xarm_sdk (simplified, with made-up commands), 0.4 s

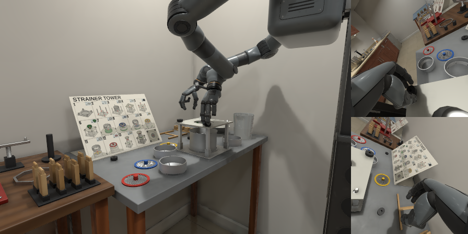R 625 -226 186, -1 -2 -100, 67 74 -2, 40, tips 16 18 123, 26 75 124, 6 75 125, -13 40 67. L 371 23 166, -1 3 -100, 30 -95 -3, 25, tips 15 -26 124, 25 -66 124, 6 -67 125, -14 -43 56. Base. Camera -35 775 312, 60 -79 -15, -80 -61 0
right.set_servo_cartesian([625.1, -226.0, 186.0, -178.9, 0.4, 137.7])
right.set_gripper_position(358)
right.move_thumb(16.4, 18.1, 123.4)
right.move_index(26.1, 74.9, 124.5)
right.move_middle(5.6, 75.2, 124.7)
right.move_ring(-13.1, 40.2, 66.8)
left.set_servo_cartesian([371.5, 22.7, 165.5, -178.3, 0.3, 17.5])
left.set_gripper_position(218)
left.move_thumb(15.2, -25.6, 123.9)
left.move_index(25.3, -66.4, 124.1)
left.move_middle(5.6, -67.0, 124.7)
left.move_ring(-13.6, -43.3, 56.1)
base.move(0.0, 0.0, 0.0)

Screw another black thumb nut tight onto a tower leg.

right.set_servo_cartesian([625.2, -225.5, 186.3, -178.9, 0.5, 137.7])
right.set_gripper_position(362)
right.move_thumb(16.1, 18.3, 123.4)
right.move_index(26.2, 74.7, 124.5)
right.move_middle(5.6, 75.5, 124.6)
right.move_ring(-13.2, 40.2, 66.9)
left.set_servo_cartesian([370.8, 23.9, 167.5, -178.7, -0.7, 51.6])
left.set_gripper_position(310)
left.move_thumb(16.2, -20.5, 123.9)
left.move_index(25.4, -72.9, 124.4)
left.move_middle(5.6, -72.5, 124.7)
left.move_ring(-13.6, -41.8, 60.1)
base.move(-0.1, 0.0, 0.0)
